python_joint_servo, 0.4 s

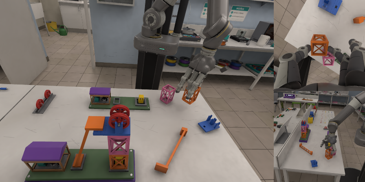R joints -80 29 -40 124 19 44 40, 368 309 149, 0 0 -100, 85 -53 0, 52, tips 0 -39 176, 30 101 174, 0 36 178, -30 99 175. Torso joints 786. Camera 1021 162 521, -79 -19 -59, -29 95 8
arm.servo_j([-1.404, 0.503, -0.705, 2.159, 0.332, 0.764, 0.693])
arm.gripper.move(0.052)
arm.move_thumb(0.000, -0.039, 0.176)
arm.move_index(0.030, 0.101, 0.174)
arm.move_middle(0.000, 0.036, 0.178)
arm.move_ring(-0.030, 0.099, 0.175)
torso.move(0.786)

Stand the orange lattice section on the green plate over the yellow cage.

arm.servo_j([-1.391, 0.377, -0.754, 2.161, 0.157, 0.880, 0.592])
arm.gripper.move(0.036)
arm.move_thumb(0.000, -0.033, 0.175)
arm.move_index(0.030, 0.095, 0.176)
arm.move_middle(0.000, 0.026, 0.176)
arm.move_ring(-0.030, 0.095, 0.176)
